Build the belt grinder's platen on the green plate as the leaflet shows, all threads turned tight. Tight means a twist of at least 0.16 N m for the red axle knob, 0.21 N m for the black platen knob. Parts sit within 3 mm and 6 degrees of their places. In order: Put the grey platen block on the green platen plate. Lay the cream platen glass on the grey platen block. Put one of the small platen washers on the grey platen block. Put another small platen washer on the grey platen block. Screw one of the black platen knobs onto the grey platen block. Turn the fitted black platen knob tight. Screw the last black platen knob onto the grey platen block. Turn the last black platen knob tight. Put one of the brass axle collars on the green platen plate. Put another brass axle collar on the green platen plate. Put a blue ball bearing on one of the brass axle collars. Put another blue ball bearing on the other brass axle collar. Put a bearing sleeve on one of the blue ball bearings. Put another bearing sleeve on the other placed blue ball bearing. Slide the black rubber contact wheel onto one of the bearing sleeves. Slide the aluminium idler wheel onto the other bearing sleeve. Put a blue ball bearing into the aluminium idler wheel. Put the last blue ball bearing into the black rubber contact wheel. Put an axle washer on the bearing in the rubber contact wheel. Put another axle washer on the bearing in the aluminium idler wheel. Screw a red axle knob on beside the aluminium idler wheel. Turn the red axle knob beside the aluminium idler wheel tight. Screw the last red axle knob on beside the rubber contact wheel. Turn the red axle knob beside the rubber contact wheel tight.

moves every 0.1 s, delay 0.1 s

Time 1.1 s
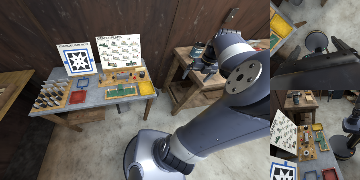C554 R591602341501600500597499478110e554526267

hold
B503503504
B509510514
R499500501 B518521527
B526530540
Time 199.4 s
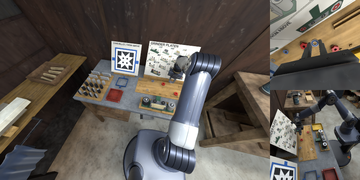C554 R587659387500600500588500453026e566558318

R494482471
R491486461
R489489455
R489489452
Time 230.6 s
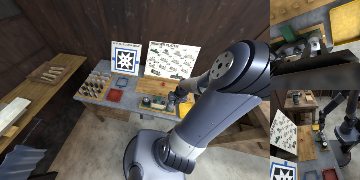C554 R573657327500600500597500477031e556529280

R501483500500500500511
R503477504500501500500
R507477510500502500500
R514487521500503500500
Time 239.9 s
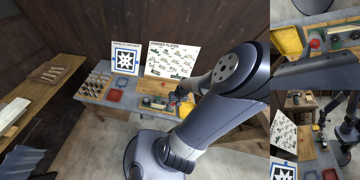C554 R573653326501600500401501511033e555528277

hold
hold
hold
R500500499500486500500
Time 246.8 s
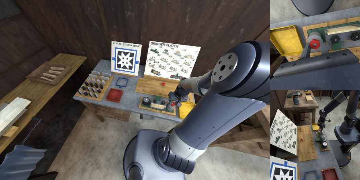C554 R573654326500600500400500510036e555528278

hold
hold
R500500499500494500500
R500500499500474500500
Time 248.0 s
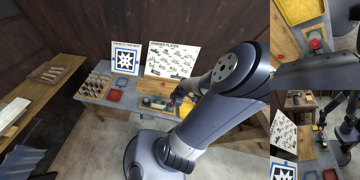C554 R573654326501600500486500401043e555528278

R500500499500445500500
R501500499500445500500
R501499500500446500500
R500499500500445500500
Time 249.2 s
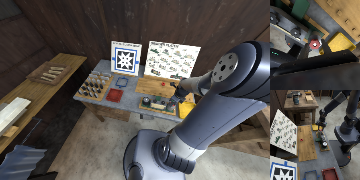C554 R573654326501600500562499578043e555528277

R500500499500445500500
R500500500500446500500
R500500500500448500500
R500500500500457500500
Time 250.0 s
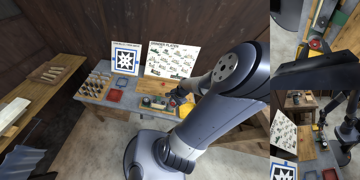C554 R573654326500600500458500591043e555528277

R500500500500501500484
hold
R500500499500500500500
hold
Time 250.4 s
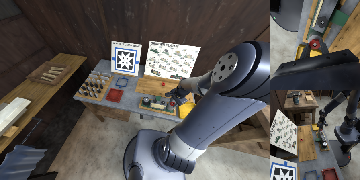C554 R573654326500600500458500591033e555528278

R500500500500505500500
R500500500500524500493
R500500500500542500504
R500500500500549500500
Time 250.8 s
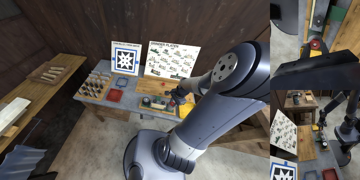C554 R573654326500600500482500598033e555528278

R500500500500550500500
R500500500500551500500
R500500500500551500500
R500500500500551500500
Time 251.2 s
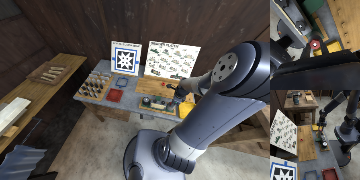C554 R573654326500600500563500577033e555528278

R500500500500551500500
R500500500500550500500
R500500500500551500500
R500500500500550500500
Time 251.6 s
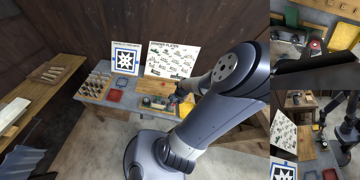C554 R573654326500600500599500511033e555528278

R500500500500551500500
R500500500500551500500
R500500500500551500500
R500500500500550500500
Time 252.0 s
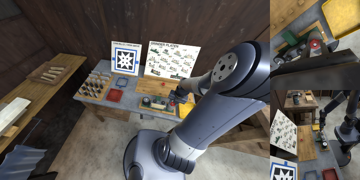C554 R573654326500600500584500446033e555528278

R500500500500550500500
R500500500500551500500
R500500500500552500500
R500500500500550500500
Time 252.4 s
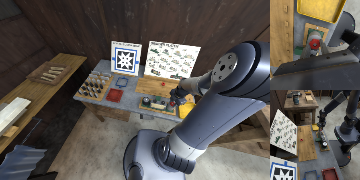C554 R573654326500600500513500401033e555529278

R500500500500551500500
R500500500500552500500
R500500500500550500500
R500500500500550500500
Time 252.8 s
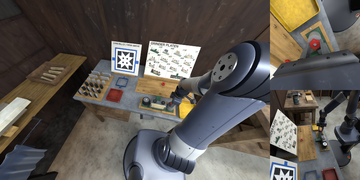C554 R573654326500600500447500415033e555529278

R500500500500551500500
R500500500500552500500
R500500500500548500500
R500500500500539500500
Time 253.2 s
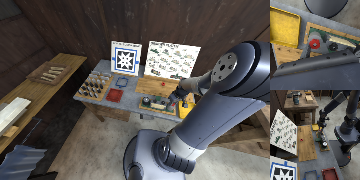C554 R573654326500600500401500484033e555529278

R500500500500527500500
R500500500500514500500
hold
hold
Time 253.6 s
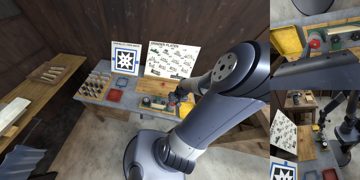C554 R573655326501600500401501510033e555529278

R500500500500500500510
hold
hold
hold
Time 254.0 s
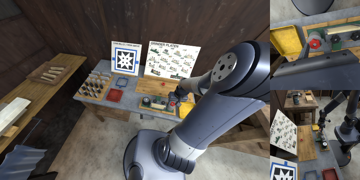C554 R573655326501600500401501510043e555529278

R500499499500494500500
R500499499500474500500
R500500499500455500500
R501500499500447500500
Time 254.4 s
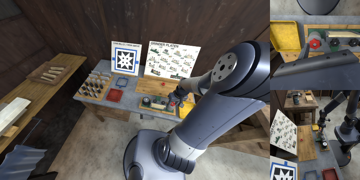C554 R573654326501600500403501474043e555529278

R501500500500445500500
R500500500500446500500
R500500500500446500500
R500499499500445500500
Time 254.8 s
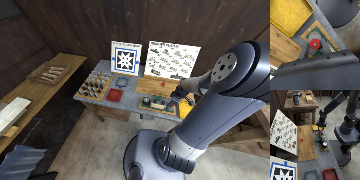C554 R573655326501600500446501416043e555529278

R500499499500444500500
R500500499500445500500
R501500500500445500500
R501500500500445500500
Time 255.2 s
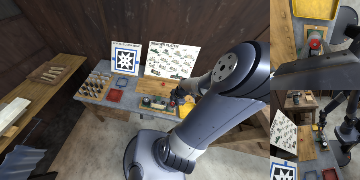C554 R573655326501600501537500407043e555528278

R500499500500446500500
R500499499499445500500
R500500500499446500500
R500500500500446500500
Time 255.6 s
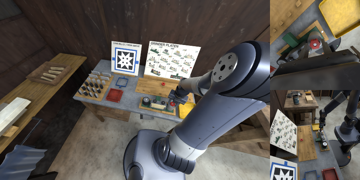C554 R573654326501600500589499455043e555528278

R500500499500445500500
R500500499500446500500
R500500500500445500500
R501499500500445500500
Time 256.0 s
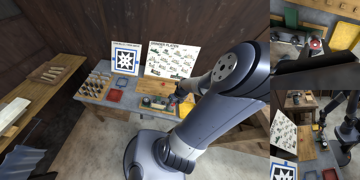C554 R573655326500600500593499536043e555529278

R501499499500445500500
R500500499500445500500
R500500499500445500500
R500500500500446500500
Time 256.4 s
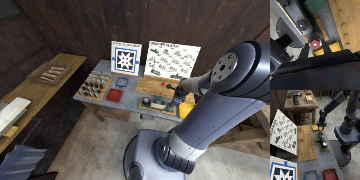C554 R573655326500600500534500594043e555529278

R500500500500449500500
R500500500500459500500
R500499499500470500500
R500499499500484500500
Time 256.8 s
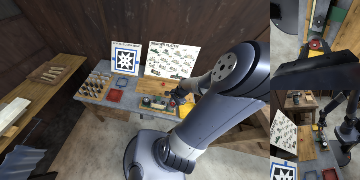C554 R573655326500600500466500594043e555529278

hold
R501500500
R501500500500500500482
hold
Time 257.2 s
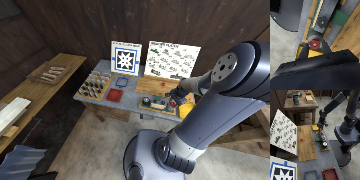C554 R573654326500600500458500591043e555529278

hold
hold
R500500500501505500500
R500500500501524500500
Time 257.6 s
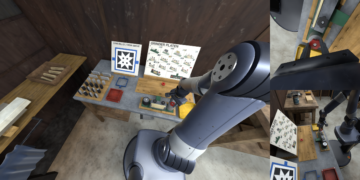C554 R573655326500600500459500591033e555529278

R500500500500543500490
R500500500500550500500
R500500500500551500500
R500500500500551500500
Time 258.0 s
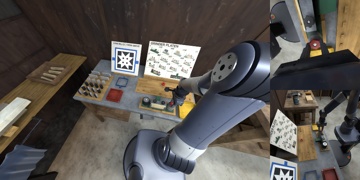C554 R573655326500600500530500595033e555529278

R500500500500551500500
R500500500500550500500
R500500500500550500500
R500500500500551500500
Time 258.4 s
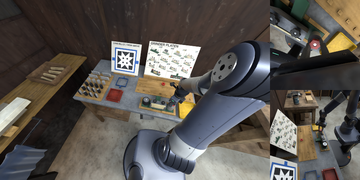C554 R573655326500600500583500556033e555529278

R500500500500552500500
R500500500500551500500
R500500500500552500500
R500500500500551500500
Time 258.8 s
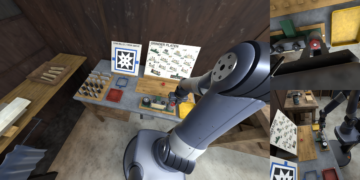C554 R573655326500600500596500471033e555529278

R500500500500551500500
R500500500500551500500
R500500500500550500500
R500500500500551500500
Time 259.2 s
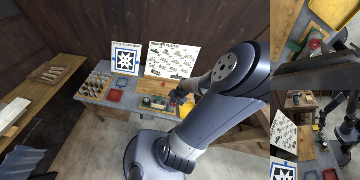C554 R573655326500600500556500417033e555529278

R500500500500551500500
R500500500500551500500
R500500500500550500500
R500500500500551500500
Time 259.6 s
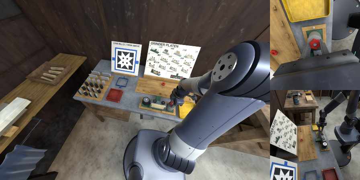C554 R573655326500600500482500402033e555529278

R500500500500551500500
R500500500500551500500
R500500500500549500500
R500500500500542500500
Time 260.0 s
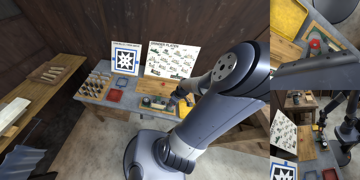C554 R573655326500600500413501450033e555529278

R500500499500533500500
R500500499500527500500
R500500499500520500500
R500500499500511500500
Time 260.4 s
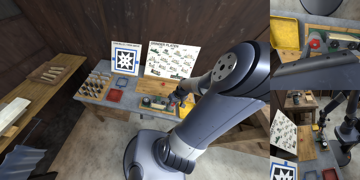C554 R573655326501600500401501489033e555529278

hold
hold
R500500499500501500511
hold
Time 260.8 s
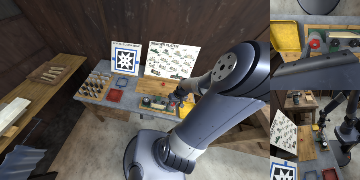C554 R573655326500600500400500492037e555529278

hold
hold
R500498500
R500491500
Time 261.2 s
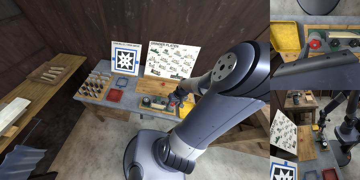C554 R573655326501600500400501492044e555529278

R501484501500499500500
R500480506500493500497
R500481513500485500500
R500490521500476500500
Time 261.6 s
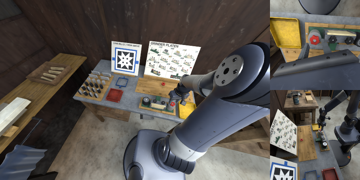C554 R573647329501600501402501481041e553527274

R500501526500469500500
R500505531500464500500
R500505532500463500500
R499506532500463500500
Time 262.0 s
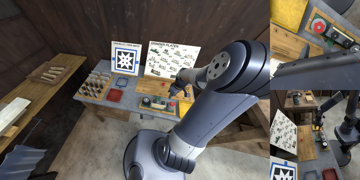C554 R573648342501600500424501435041e555531284

R500507532500463500500
R500507532500463500500
R500507531500463501500
R500508532501462501500
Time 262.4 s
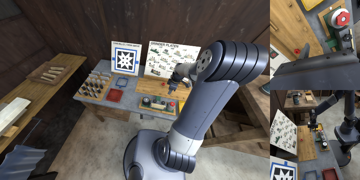C554 R573651357500600500472500404041e557537295

R500508532501463500500
R499508532501462500500
R499507531500463500500
R500507531500463500500
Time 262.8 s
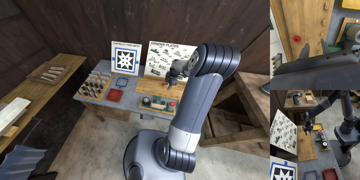C554 R572655369500600500523500403041e557542303

R500508531501463500500
R500508532501463500500
R499507529500465500500
R500505523500472500500
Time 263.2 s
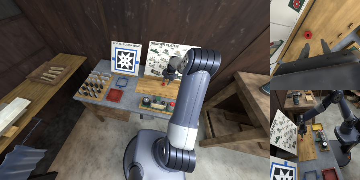C554 R572659385500600500575499434041e558553316

R500503516501481500500
R500501508501489500500
R500500503
R501500500500499500500
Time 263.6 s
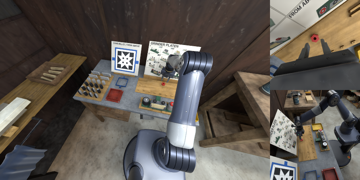C554 R572660390501600500587500450041e558557319

hold
hold
R500499499
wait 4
R500499498
hold
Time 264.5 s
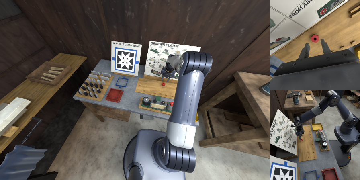C554 R572660390500600500587500450041e558557319

hold
R500500499
R500505499
R500512499
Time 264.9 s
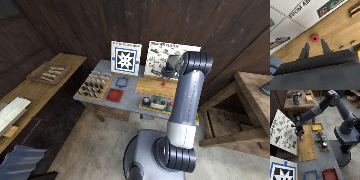C554 R572660390501600500587500450041e558557319

R500520498
R501524498
R501520499
R500512500
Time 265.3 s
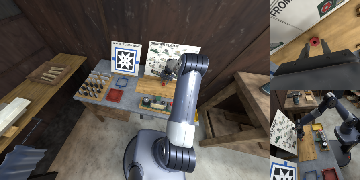C554 R572670389500600500587500450041e559561322

R500506499
R500502499501501500487
hold
R500498499500500500500
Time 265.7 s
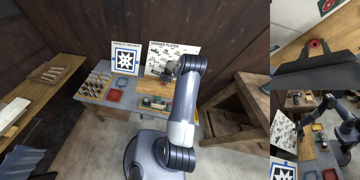C554 R572672389500600501586500450037e559562323

R500499499
R500498500
R500492499500500500493
R500483499500500500504
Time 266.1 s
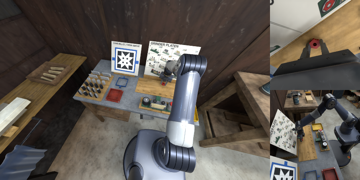C554 R572671389501600500586500450033e559562322

R501471499
R500464498500499500500
R495466493500496500500
R489473487500493500500
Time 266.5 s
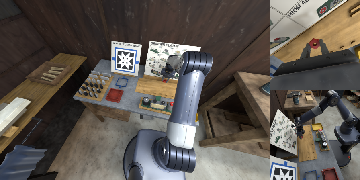C554 R572659389501600501587500451033e558557319

R481481479500487500500
R474487471500482500500
R470490466500479500500
R470490465499478500500
